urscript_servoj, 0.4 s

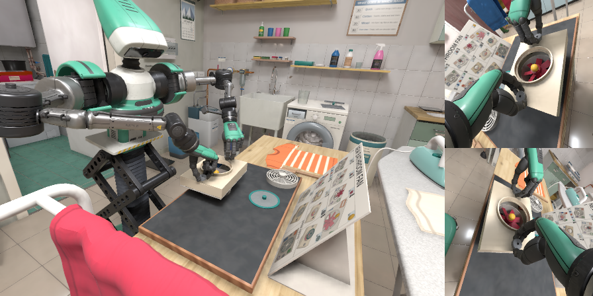R joints 101 58 -102 114 99 -45 -18, 458 -97 131, 0 0 -100, 36 93 0, 17, tips 11 31 123, 25 62 125, 7 64 125, -10 41 57, -22 41 52. L joints 108 60 -110 123 75 -43 23, 452 102 130, -1 0 -100, -68 73 0, 17, tips 17 -30 124, 24 -62 126, 6 -62 125, -10 -41 58, -21 -40 52. Torso joints 235. Base. Camera 813 -636 498, -43 82 -38, 87 48 5
servoj([1.7708, 1.0062, -1.7800, 1.9877, 1.7275, -0.7938, -0.3127]) # right
rq_move(211) # right
set_thumb([0.011, 0.031, 0.123]) # right
set_index([0.025, 0.062, 0.125]) # right
set_middle([0.007, 0.064, 0.125]) # right
set_ring([-0.010, 0.041, 0.057]) # right
set_little([-0.022, 0.041, 0.052]) # right
servoj([1.8903, 1.0451, -1.9170, 2.1498, 1.3176, -0.7528, 0.3949]) # left
rq_move(209) # left
set_thumb([0.017, -0.030, 0.124]) # left
set_index([0.024, -0.062, 0.126]) # left
set_middle([0.006, -0.062, 0.125]) # left
set_ring([-0.010, -0.041, 0.058]) # left
set_little([-0.021, -0.040, 0.052]) # left
set_torso([0.235])
set_base([0.000, 0.000, 0.0000])

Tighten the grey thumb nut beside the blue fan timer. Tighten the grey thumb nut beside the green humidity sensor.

servoj([1.8128, 1.0249, -1.8311, 2.1427, 1.2414, -0.8122, 0.4753]) # right
rq_move(250) # right
set_thumb([0.021, 0.058, 0.113]) # right
set_index([0.022, 0.049, 0.120]) # right
set_middle([0.005, 0.049, 0.118]) # right
set_ring([-0.010, 0.042, 0.056]) # right
set_little([-0.021, 0.042, 0.051]) # right
servoj([1.8170, 1.0128, -1.8350, 1.9851, 1.8079, -0.7878, -0.4043]) # left
rq_move(250) # left
set_thumb([0.015, -0.053, 0.116]) # left
set_index([0.021, -0.050, 0.121]) # left
set_middle([0.006, -0.051, 0.121]) # left
set_ring([-0.011, -0.042, 0.056]) # left
set_little([-0.021, -0.041, 0.051]) # left
set_base([0.000, 0.000, -0.0002])
